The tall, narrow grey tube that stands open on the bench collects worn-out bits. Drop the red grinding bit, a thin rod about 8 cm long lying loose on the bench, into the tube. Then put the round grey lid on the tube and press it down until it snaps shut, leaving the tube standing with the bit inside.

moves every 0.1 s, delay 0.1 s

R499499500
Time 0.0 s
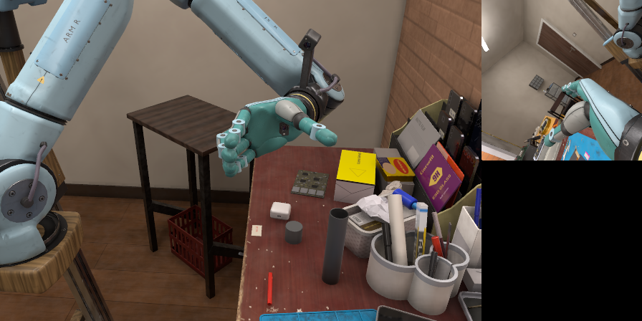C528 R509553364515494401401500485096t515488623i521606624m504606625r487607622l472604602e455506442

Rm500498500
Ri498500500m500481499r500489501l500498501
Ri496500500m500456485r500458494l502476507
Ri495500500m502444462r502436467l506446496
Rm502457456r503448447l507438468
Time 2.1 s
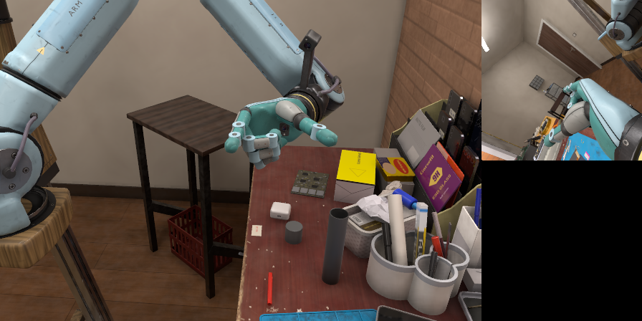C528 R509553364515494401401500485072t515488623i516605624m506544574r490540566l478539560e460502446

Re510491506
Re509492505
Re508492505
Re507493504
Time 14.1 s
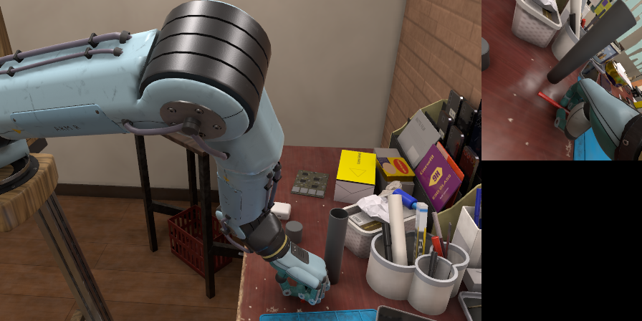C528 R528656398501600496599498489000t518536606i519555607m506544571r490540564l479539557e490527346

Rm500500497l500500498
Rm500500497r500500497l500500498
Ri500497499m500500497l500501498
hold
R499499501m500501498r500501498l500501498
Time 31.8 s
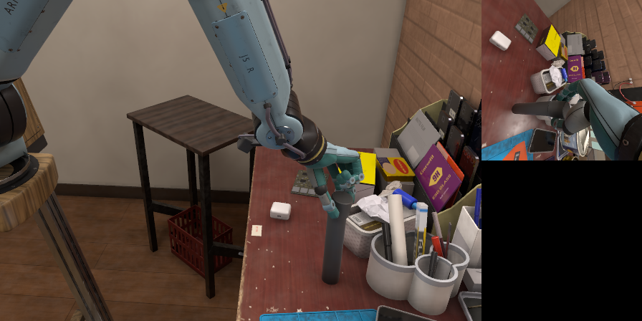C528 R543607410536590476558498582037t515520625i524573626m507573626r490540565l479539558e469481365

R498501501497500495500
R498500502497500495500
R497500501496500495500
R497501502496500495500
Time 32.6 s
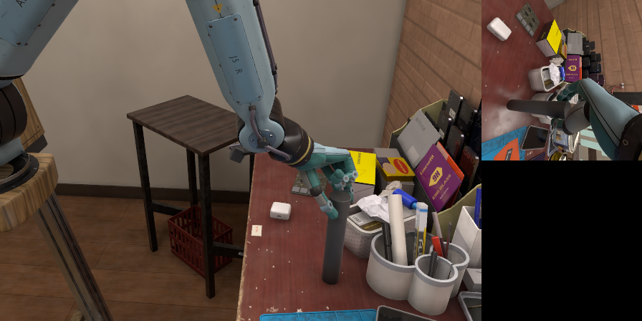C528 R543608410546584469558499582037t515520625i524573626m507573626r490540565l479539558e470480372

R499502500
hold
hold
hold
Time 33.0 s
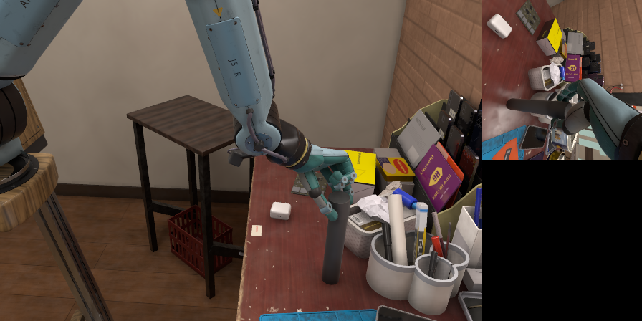C528 R543609410547582468558499582038t515520625i524573626m507573626r490540565l479539558e471481373

hold
R499499500500500499500
R499499500501500498500
R499499500501500497500
R499499500502500496500
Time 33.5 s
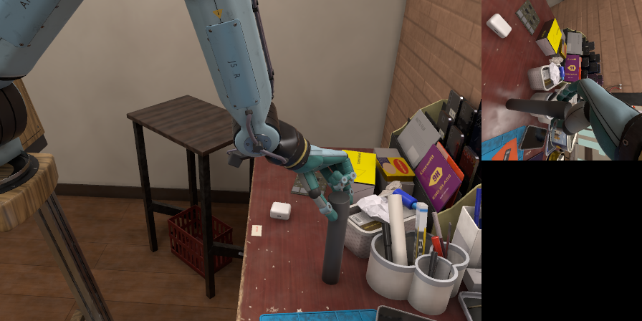C528 R543609410549582469558497582038t515520625i524573626m507573626r490540565l479539558e472481373

R498499500502500495500
R498499500502500495500
R498499500502500496500
hold
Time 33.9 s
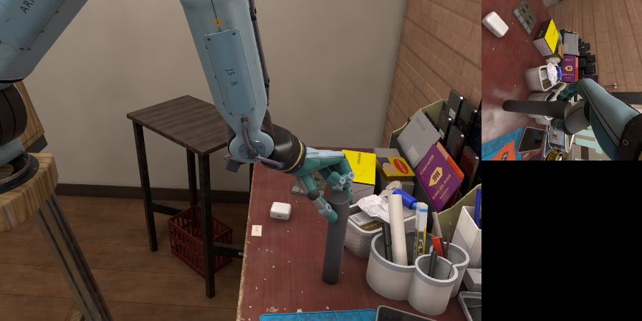C528 R542609410553579470557492582038t515519625i524573626m507573626r490540565l479539558e473483371

R500499500
R501499501
hold
hold
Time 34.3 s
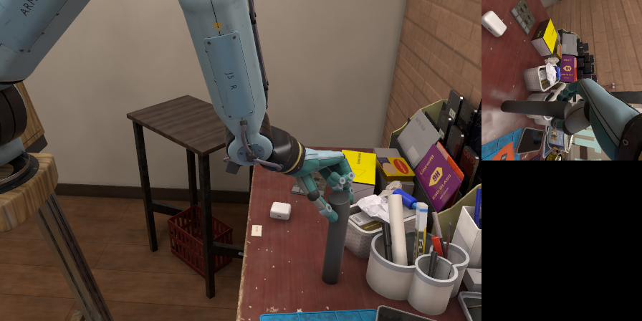C528 R543609410554579471557491581038t515519625i524573626m507573626r490540565l479539558e473483370

R500499501
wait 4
R499499500499500501500
R500499500499500502500
R500498501499500503500
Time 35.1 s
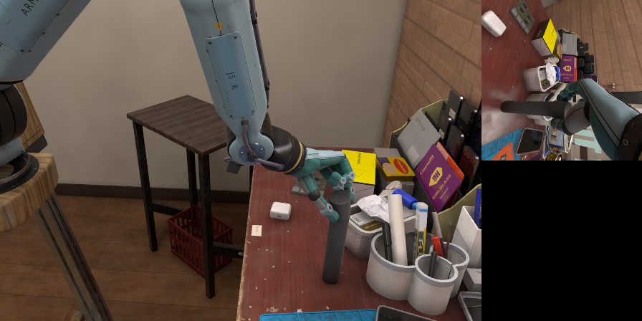C528 R543609410553579471557492581038t515519625i524573626m507573626r490540565l479539558e473483370

R500499501499500504500
R500499501498500504500
R501499501498500504500
R501499501498500504500
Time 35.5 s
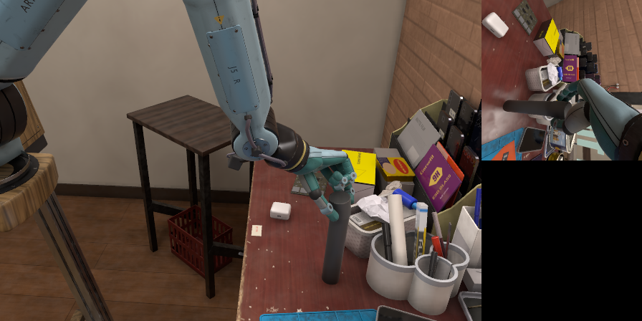C528 R543609410550581470558495582038t515519625i524573626m507573626r490540565l479539558e472482372

R500499500499500504500
R499499500499500504500
R500499501499500503500
R500499501499500503500
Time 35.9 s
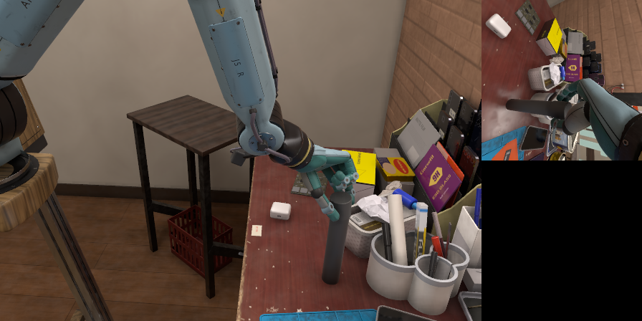C528 R543609410546583468558499582038t515519625i524573626m507573626r490540565l479539558e472481374

R500499501499500503500
R500499500499500503500
R500500500498500503500
R500500500498500503500
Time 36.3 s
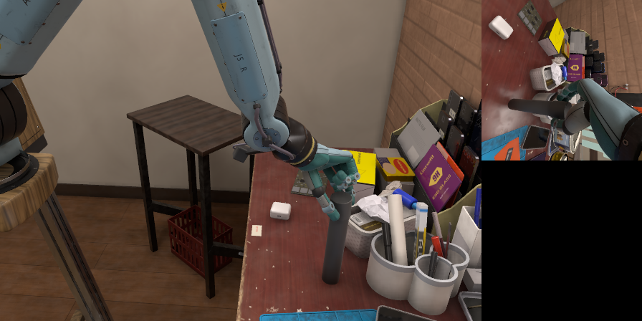C528 R544610411543584467558502582038t515519625i524573626m507573626r490540565l479539558e471480375

R500499501499500503500
hold
hold
hold
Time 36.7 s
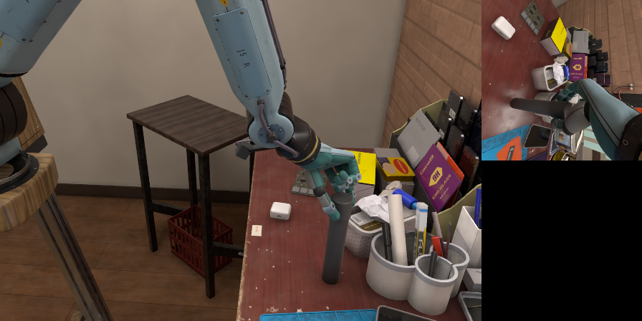C528 R544610411540585466557506582038t515519625i524573626m507573626r490540565l479539558e471479377

hold
R499502500
R498505500
R498508500
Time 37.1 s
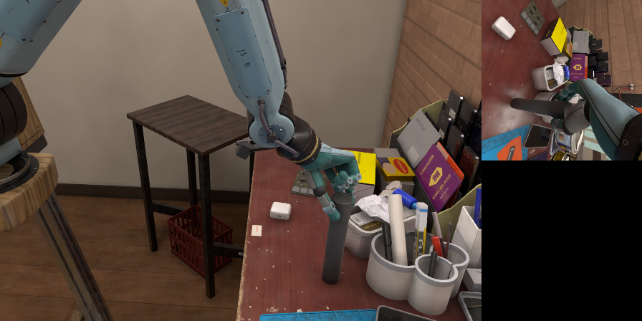C528 R544611411540585466557506582038t515519625i524573626m507573626r490540565l479539558e472480377

R498510500
R498511500
R498511499500500501500e508510495
R498510499
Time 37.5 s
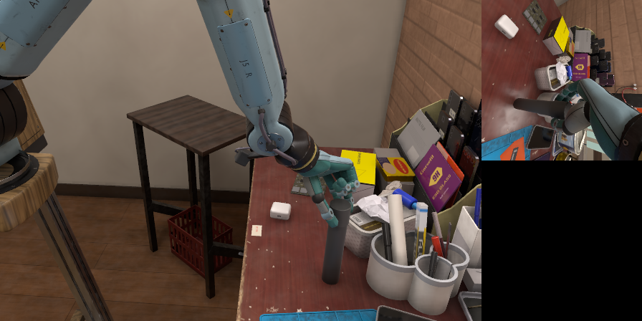C528 R543615411539586466557506582038t515519625i524573626m507573626r490540565l479539558e474483377

R499507499
R499504501
hold
hold
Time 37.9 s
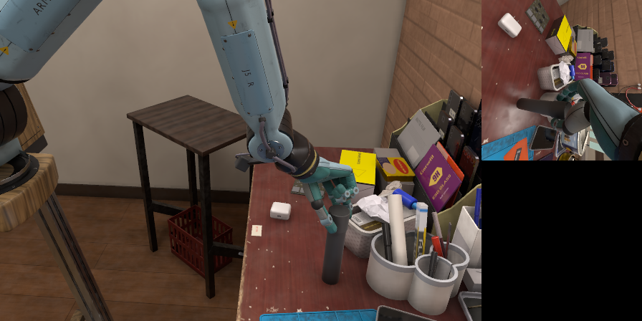C528 R543617410539586466557506582038t515519625i524573626m507573626r490540565l479539558e476485376

Rt500505499i500498499m500499499
R499499500t501516497i499493498m500494498r500501499l500501499
Rt502528492i498487497m499488496r500500497l500501498
Rt503536487i498482495m499483494l500500497
Rt503534488i498481495r500500497l501500498
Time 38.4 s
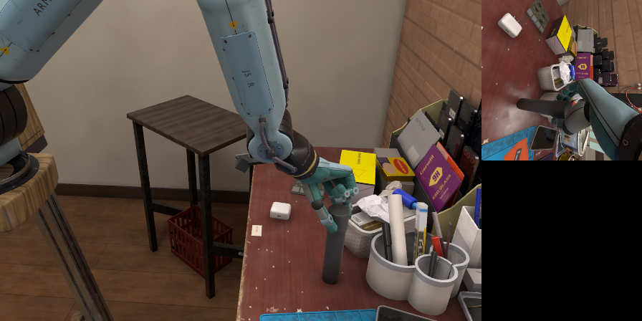C528 R543617410539586466557506582035t514523624i524573625m506572625r490540563l479540557e476485376

R499501500t504534488i498480495m500483494r500500497l501501498
R499503500l501501498
R499504500r500500497l500500498
R499505500l500500498
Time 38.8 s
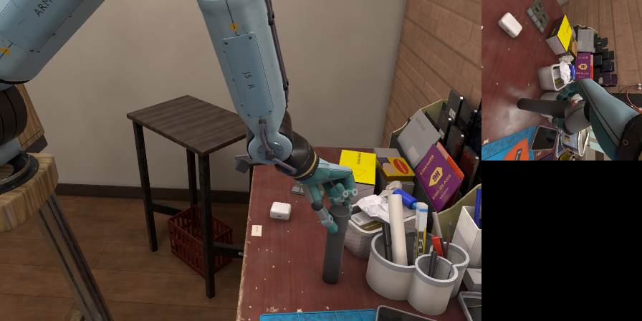C528 R543617410539586466557506582034t514523624i524572625m507572625r491540559l479540554e476485375

R499507500
R498508500r499501498l500501498
hold
R498505500
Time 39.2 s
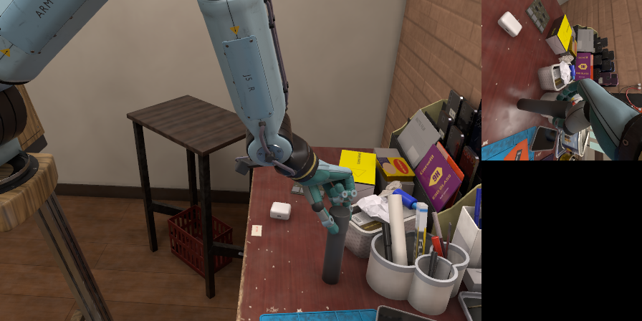C528 R543618410540585466558505582034t513523624i524572625m507571625r490541557l479541552e477486375

R498502500r500502499l500501499
R498499500
hold
R499499499
hold
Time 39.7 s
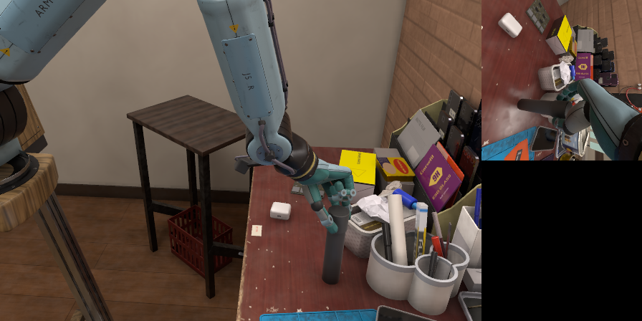C528 R543618411539586466557506582034t513523624i524572625m507571625r490543556l478542551e476485376

hold
R499500500
hold
Rt503518496i499490498m499492498
Rt499500500i500499500m500499500
Rt500499500i500501500m500501500
hold
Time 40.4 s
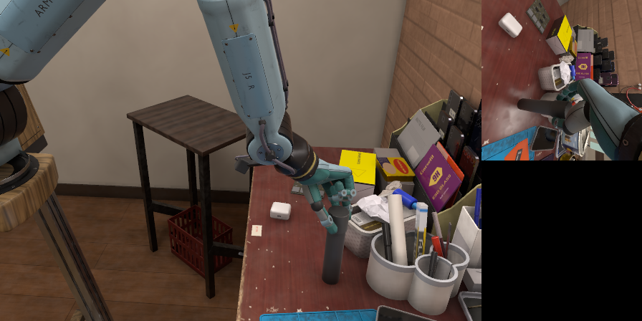C528 R543618410539586466557506582035t514521624i524572625m506572625r490543556l478542551e476485375

Rt500501500i500501500m500501500
Rt501500500i500501500m500501500
Rt501496500i500505500m500505500
Rt501491500i500509500m500510500r500498503l500499501
Rt501489500i500511500m500511500r500498506l501498505
